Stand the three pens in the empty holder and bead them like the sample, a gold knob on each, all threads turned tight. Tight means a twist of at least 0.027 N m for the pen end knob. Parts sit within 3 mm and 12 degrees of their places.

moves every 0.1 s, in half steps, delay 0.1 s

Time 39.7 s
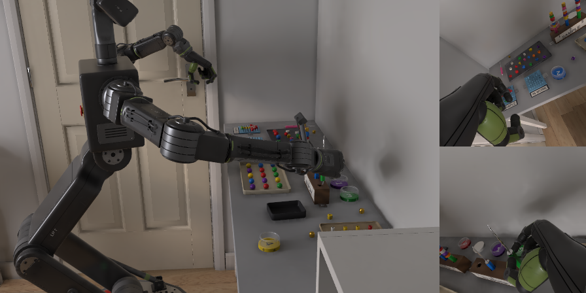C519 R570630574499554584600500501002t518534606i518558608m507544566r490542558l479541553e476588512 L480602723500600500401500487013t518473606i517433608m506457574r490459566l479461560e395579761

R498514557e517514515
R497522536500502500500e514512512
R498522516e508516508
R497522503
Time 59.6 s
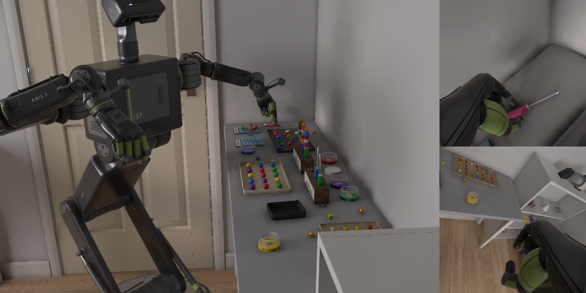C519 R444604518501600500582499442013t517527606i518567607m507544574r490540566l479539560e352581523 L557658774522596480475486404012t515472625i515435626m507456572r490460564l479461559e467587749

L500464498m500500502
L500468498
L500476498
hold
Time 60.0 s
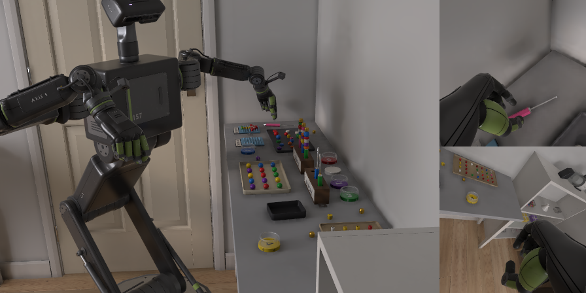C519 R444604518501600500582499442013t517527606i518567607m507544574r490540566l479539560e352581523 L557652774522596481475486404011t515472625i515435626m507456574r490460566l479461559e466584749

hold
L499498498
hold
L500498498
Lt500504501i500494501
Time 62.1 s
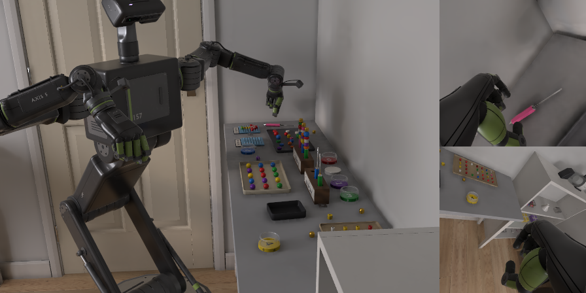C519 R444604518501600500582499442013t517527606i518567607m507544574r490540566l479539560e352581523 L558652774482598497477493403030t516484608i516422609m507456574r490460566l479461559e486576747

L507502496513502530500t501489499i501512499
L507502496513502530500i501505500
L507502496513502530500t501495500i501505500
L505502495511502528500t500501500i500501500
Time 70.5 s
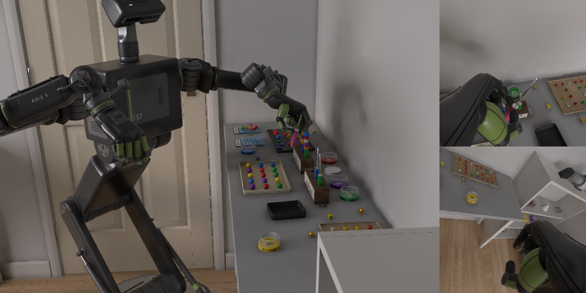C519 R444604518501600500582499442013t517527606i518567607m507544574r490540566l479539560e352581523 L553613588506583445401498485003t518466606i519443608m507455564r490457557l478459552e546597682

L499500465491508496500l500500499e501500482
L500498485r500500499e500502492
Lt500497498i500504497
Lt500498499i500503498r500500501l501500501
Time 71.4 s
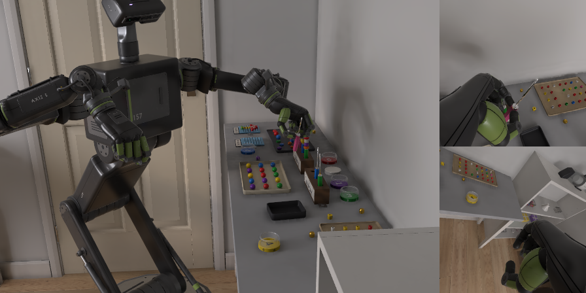C519 R444604518501600500582499442013t517527606i518567607m507544574r490540566l479539560e352581523 L553613580505580440401499490003t518466606i518443608m507456565r490458558l478459553e546599676

L499498506
hold
hold
hold
B500498505
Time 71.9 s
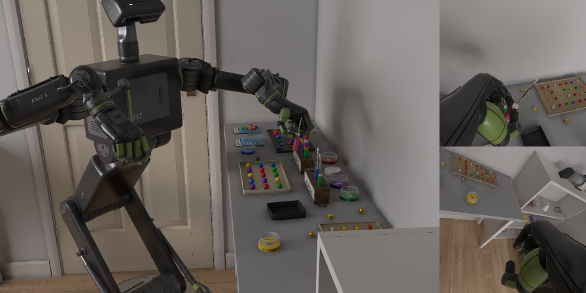C519 R444604518501600500582499442013t517527606i518567607m507544574r490540566l479539560e352581523 L553613581505580440401499490003t518466606i518443608m507456566r490458559l478459553e546599677

B499494516
B498489531
B497484545
B497479555
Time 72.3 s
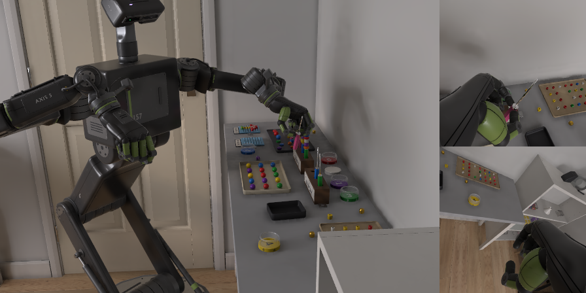C519 R448604518500600500584500447013t517527606i518567607m507544574r490540566l479539560e356581518 L554614586508580441401499485003t518466606i518443608m507456566r490458559l478459553e542599681

B496476563
B496474569
B497474571
B497475569
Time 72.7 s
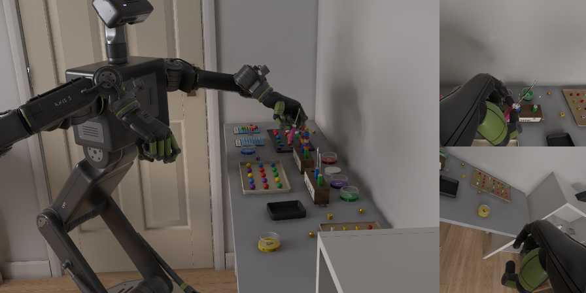C519 R462604518501600500593499463013t517527606i518567607m507544574r490540566l479539560e372581501 L553613605520580443406499466003t518466606i518443608m507456566r490458559l478459553e523599696

B497476566
B497478558
B497482547
B498487536
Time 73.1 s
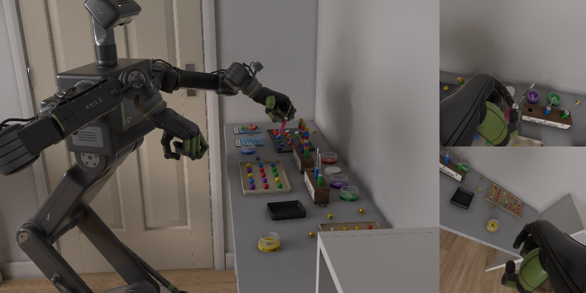C519 R477604520501600500599500483013t517527606i518567607m507544574r490540566l479539560e392581486 L548613624530580448414499448003t518466606i518443608m507456566r490458559l478459553e501599708

B499492522
B499497508
hold
hold
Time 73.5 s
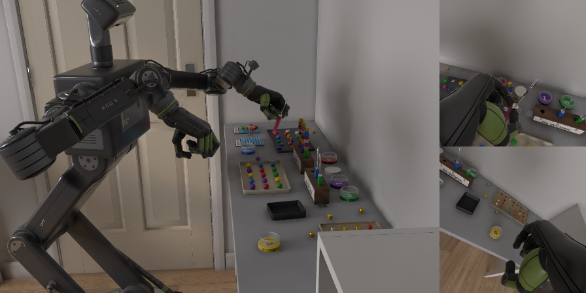C519 R483604522500600500600500490013t517527606i518567607m507544574r490540566l479539560e401581481 L546613631534580451419499442003t518466606i518443608m507456566r490458559l478459553e492599712

hold
hold
hold
hold
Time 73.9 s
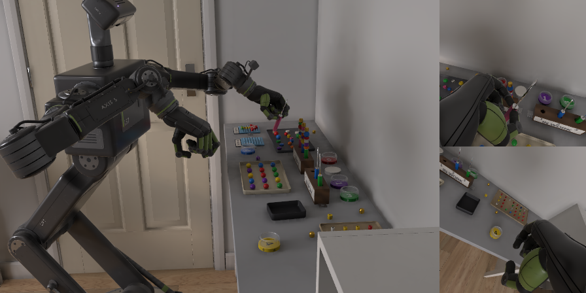C519 R483604523501600500600499490013t517527606i518567607m507544574r490540566l479539560e400581482 L546613631534580451419499442003t518466606i518443608m507456566r490458559l478459553e493599711

hold
L503508495497492497500
L509518488491484494500
L513524483488478491500
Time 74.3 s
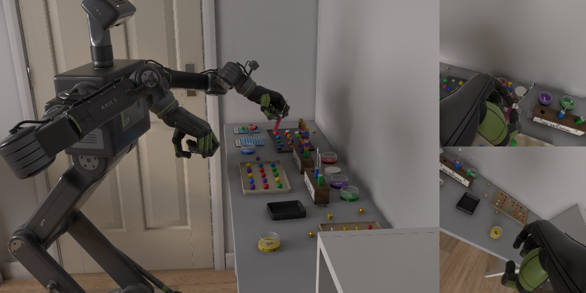C519 R483604523501600500600499490013t517527606i518567607m507544574r490540566l479539560e400581482 L546614630536579451420499440003t518466606i518443608m507456566r490458559l478459553e493600710

L514528479488474489500
L516530477489472487500
L516530477489472487500
L516528477489472487500
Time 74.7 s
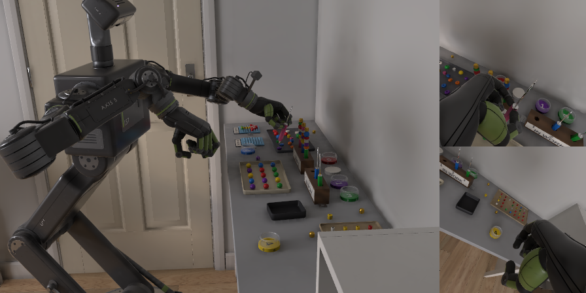C519 R483604522501600500600499490013t517527606i518567607m507544574r490540566l479539560e400581482 L551620626551571452432499426003t518466606i518443608m507456566r490458559l478459553e496607702

L516528477489474487500
L516530477491474485500e509526451
L514528479491474485500e507522448
L513522481493478486500
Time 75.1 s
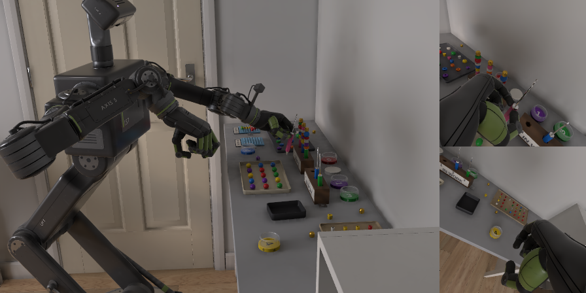C519 R483604522501600500600499490013t517527606i518567607m507544574r490540566l479539560e400581482 L555626620567562459449499414003t518466606i518443608m507456566r490458559l478459553e497614691

L510518486494482490500e498528458
L503510495497490495500e496522476
L500502500
hold
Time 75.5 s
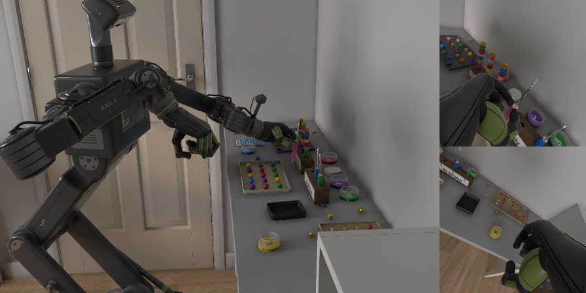C519 R483604522501600500600500490013t517527606i518567607m507544574r490540566l479539560e400581482 L558630617576555466460498408003t518466606i518443608m507456566r490458559l478459553e497619683

hold
L509496496e499508489
L524494488500502498500e497512479
L538494481502502499500
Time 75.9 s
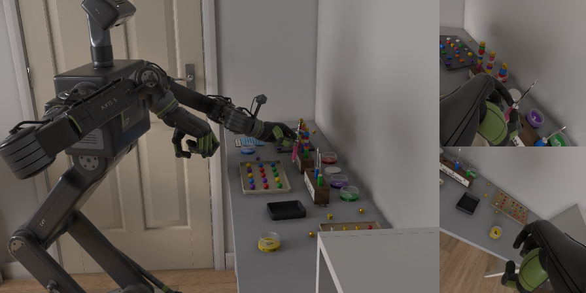C519 R483604522501600500600499490013t517527606i518567607m507544574r490540566l479539560e400581482 L559630617577555466460498408003t518466606i518443608m507456566r490458559l478459553e497620682

L549492478502502499500
L549496479503502497500l500500501
L537500483t501497498
L521512489500502498500i501504498m500500499r500500499l500500499
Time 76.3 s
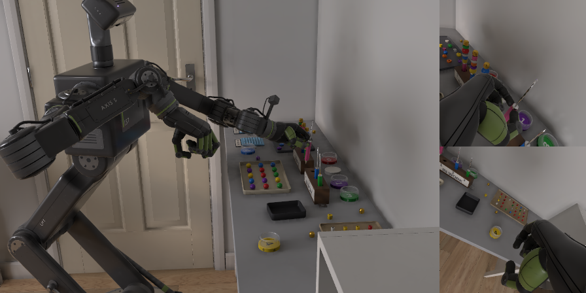C519 R483604522501600500600499490013t517527606i518567607m507544574r490540566l479539560e400581482 L569630611577554466459501409003t518466606i518443608m507456566r490458559l478459553e498619675

L509520498t500497498m500500498r500499498l500499498
L502522500t500498499i501503499m500500499r500500499l501500499
L498518501l501500501
L498514501m500500501r500500501
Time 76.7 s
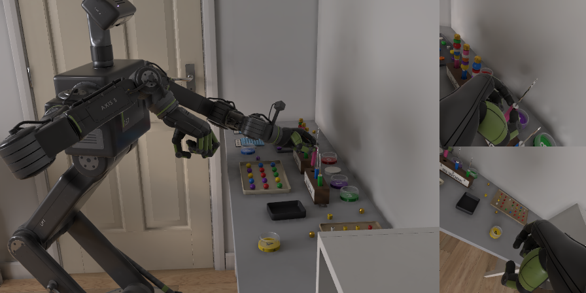C519 R483604522501600500600499490013t517527606i518567607m507544574r490540566l479539560e400581482 L572634610577554466458501409003t518466606i519443608m507456565r490458558l478459552e498620673

L497510503r500500501
L497504503
hold
L500498502
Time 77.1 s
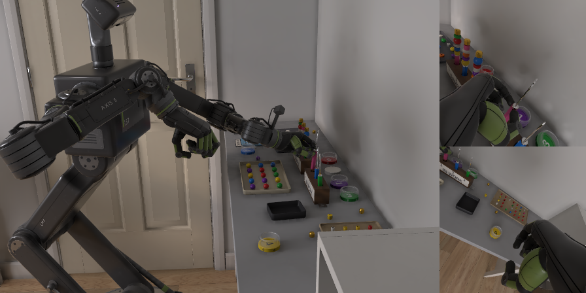C519 R483604522501600500600499490013t517527606i518567607m507544574r490540566l479539560e400581482 L572636610577554466458501409003t518466606i519443608m507456566r490458559l479459553e497621673

hold
hold
L495498505e503494505
L490500508
L490504508
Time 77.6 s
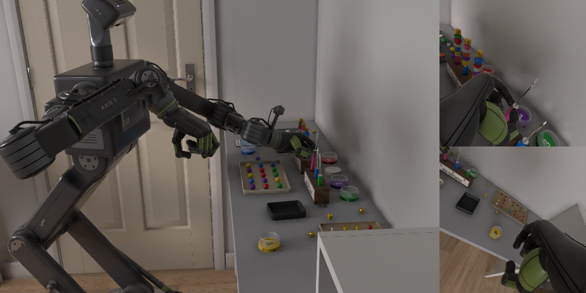C519 R483604522501600500600499490013t517527606i518567607m507544574r490540566l479539560e400581482 L571636610577554466458501409003t518466606i519443608m507456566r490458559l479459554e497621674

L492510506
L497516503
L498522501
L498524501
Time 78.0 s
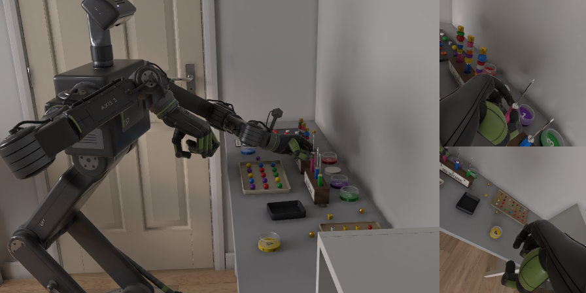C519 R483604522501600500600499490013t517527606i518567607m507544574r490540566l479539560e400581482 L570639610577554466458501409003t518466606i519442608m507456566r490458559l479459554e497622675

L498522501
L497520503
L497516503
Li500504497
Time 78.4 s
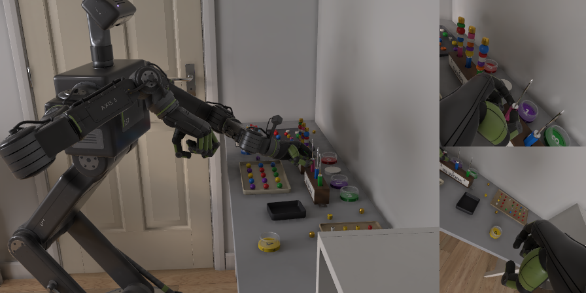C519 R483604522501600500600499490013t517527606i518567607m507544574r490540566l479539560e400581482 L570645611577554466458502409003t518466606i519442609m507456566r490458559l479459554e495624674

hold
Li500503498
Lm500500501
hold
hold
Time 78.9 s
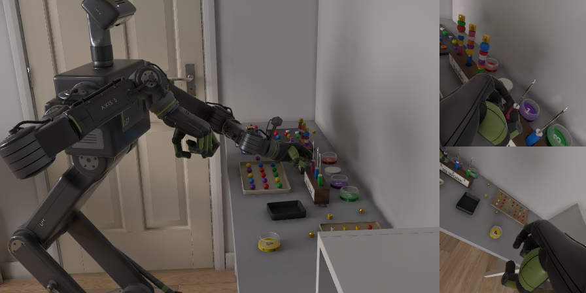C519 R483604522501600500600499490013t517527606i518567607m507544574r490540566l479539560e400581482 L570645611577554466458501409003t518466606i518442608m507456566r490458559l479459554e495625674

hold
L500496500
hold
hold
Li501504498
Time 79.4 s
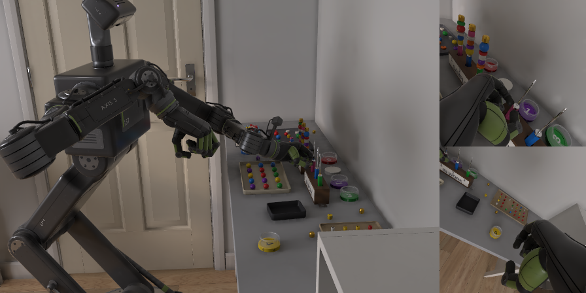C519 R483604522501600500600499490013t517527606i518567607m507544574r490540566l479539560e400581482 L570645611577554466458501409003t518466606i518442608m507456567r490458559l479459554e495625674

hold
Lt500499500i500502499
Lt500500501i499500500
Lt500502500i500498500
Lt500505501i499496500
Lt500507501i499491500m500500502r500500502l500500501
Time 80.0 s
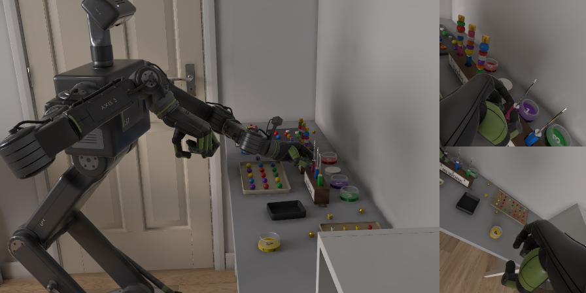C519 R483604522501600500600499490013t517527606i518567607m507544574r490540566l479539560e400581482 L570645610577554465458501409003t518466607i518441608m507456567r490458559l479459554e495625674

Lm500501504l500500503
Lt499502499i499496500m500501505
Li500499500m500500505r500500502
L490496508l500500502
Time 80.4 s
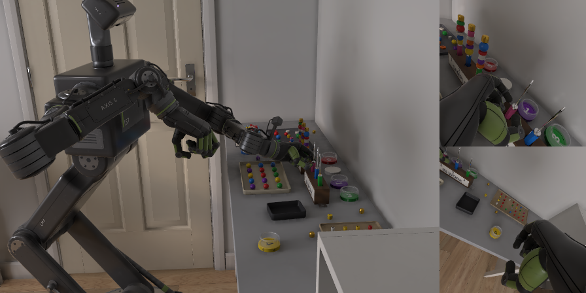C519 R483604522501600500600499490013t517527606i518567607m507544574r490540566l479539560e400581482 L570645610577554465458501409013t518473607i517433608m507457571r490458561l478459556e495625674

L478494515r500500502e488514514
L466488520r500500502e484518523
L457476524l500501501
L456458528r500501502
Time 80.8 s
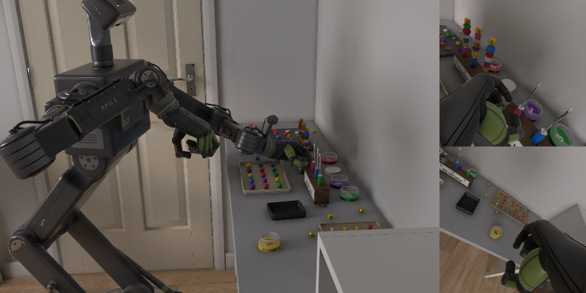C519 R483604522501600500600499490013t517527606i518567607m507544574r490540566l479539560e400581482 L566644613577554465458501409013t517472606i517433608m507456574r490458563l478459558e493627677

L461438529501500502500
L467438539502500507500t500498500i500502499r500501502l501501501
L469456558506500510500t501496499i501505498m500500499r500501499l501500500
L467474578509502515500t500499499i500502499m500501500r500501501l501500501e493478568
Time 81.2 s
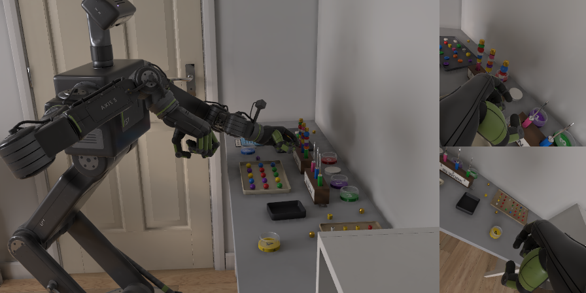C519 R483604522501600500600499490013t517527606i518567607m507544574r490540566l479539560e400581482 L557633620576556466458501409013t517472606i517433608m507456574r490459565l478461559e493625684

L467486595509502521500t500497499i500503499m500500499r500500499l500500499e483474582
L467492603509500523500t500501501i500499501m500500501r500500501l500500501e474474586
L467496603509500523500e467470587
L467496603511502521500t500502501e461466587
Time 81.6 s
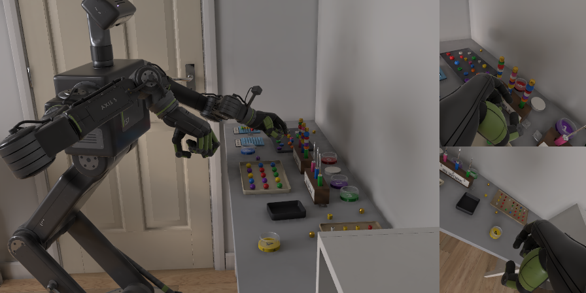C519 R483604523501600500600499490013t517527606i518567607m507544574r490540566l479539560e400581482 L550630639566568469457501410008t517469606i518437607m507456573r490460565l479461559e489620702

L465496603511502521500e455462586
L466496590509500521500e458460574
L470496575508500518500
L477496556507500514500
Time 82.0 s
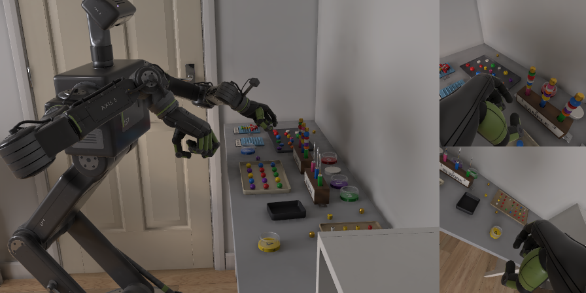C519 R483604523501600500600500490013t517527606i518567607m507544574r490540566l479539560e400581482 L543630662554580474456501410011t518471606i518435608m507456574r490460566l479461560e480612720

L488496540505500512500
L503500536505500512500
L520506542505500512500
L533514556507502514500
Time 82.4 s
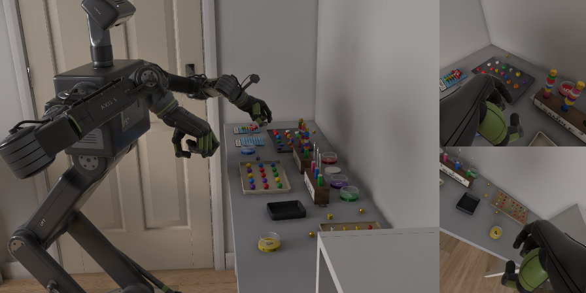C519 R483604523501600500600499490013t517527606i518567607m507544574r490540566l479539560e400581482 L540630672545586478455501411011t518471606i518435608m507456574r490460566l479461560e475606727

L538524576508502517500
L542530587510500519500
L542532593511500521500
L540532593511502521500
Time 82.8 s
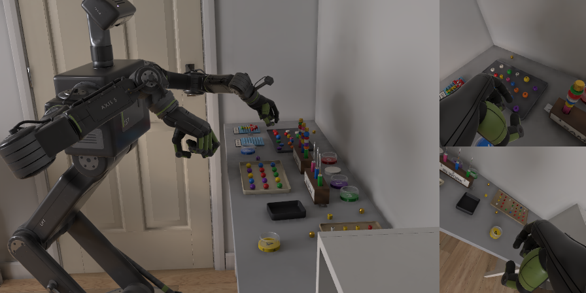C519 R483604523501600500600499490013t517527606i518567607m507544574r490540566l479539560e400581482 L548636688534593483454500411011t518471606i518435608m507456574r490460566l479461560e471602731

L540532593512502519500
L540532593512502519500e512492495
L542532593511500521500
L539532590512500519500
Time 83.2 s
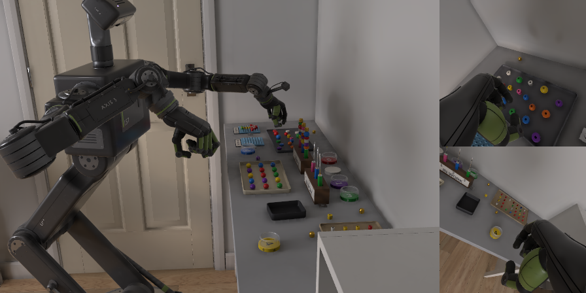C519 R483604523501600500600499490013t517527606i518567607m507544574r490540566l479539560e400581482 L557644709517598491453500412011t518471606i518435608m507456574r490460566l479461560e471601732

L535532581512502518500
L529522565511502515500
L520514544508500510500
L511508523
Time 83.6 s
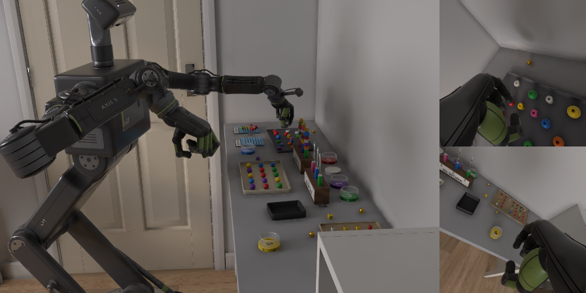C519 R483604523501600500600499490013t517527606i518567607m507544574r490540566l479539560e400581482 L565651727502600498452499412011t518471606i518435608m507456574r490460566l479461560e477603727

L504500507502500500500
hold
hold
hold
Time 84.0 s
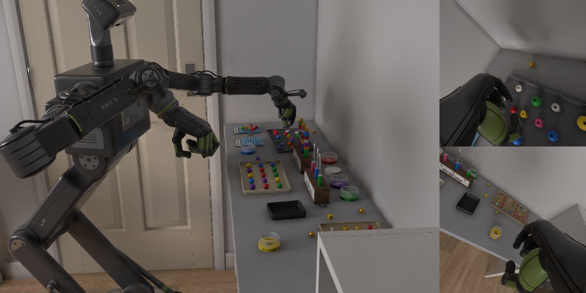C519 R483604523501600500600499490013t517527606i518567607m507544574r490540566l479539560e400581482 L567652730500600500452500412011t518471606i518435608m507456574r490460566l479461560e479603725

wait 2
L497498497
hold
L498498500
hold
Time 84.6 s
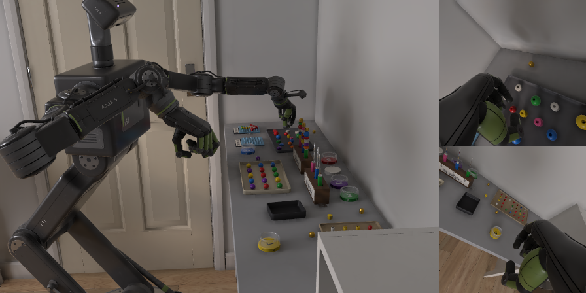C519 R483604523501600500600499490013t517527606i518567607m507544574r490540566l479539560e400581482 L567652730500600500452500412011t518471606i518435608m507456574r490460566l479461560e479603725

hold
L499510498
L497524495
L497532495
L499532498
